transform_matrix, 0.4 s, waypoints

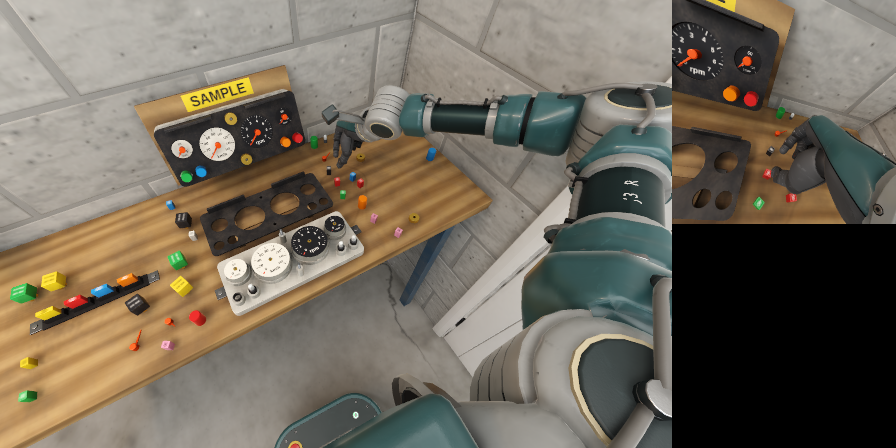R 614 -277 90, 5 27 -96, 98 -21 0, 11, tips 15 28 124, 15 66 125, 7 43 74, -9 40 65, -22 39 59. Base. Camera 118 -36 599, 52 -24 -82, -43 -90 0
matrix: 0.204 0.978 0.053 0.614 0.940 -0.210 0.268 -0.277 0.273 -0.005 -0.962 0.090; gripper: 0.011; thumb: 0.015 0.028 0.124; index: 0.015 0.066 0.125; middle: 0.007 0.043 0.074; ring: -0.009 0.040 0.065; little: -0.022 0.039 0.059
base: 0.000 0.000 0.000

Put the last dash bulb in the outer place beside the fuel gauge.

matrix: 0.538 0.807 0.245 0.731 0.737 -0.591 0.329 -0.305 0.410 0.004 -0.912 0.076; index: 0.015 0.066 0.126; middle: 0.007 0.044 0.074; little: -0.021 0.039 0.058
base: 0.000 0.000 -0.001
